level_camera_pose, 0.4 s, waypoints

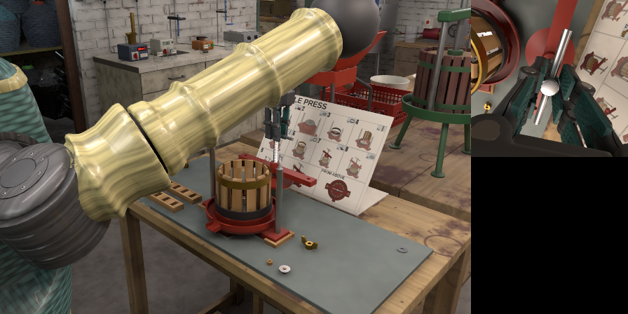R 117 432 1200, -1 100 -1, 71 1 70, 19. Base. Camera 652, 0 39 92, 100 0 0
R529608550499600499571501570019 B500500500

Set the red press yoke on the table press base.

R525577543500600500571500570000
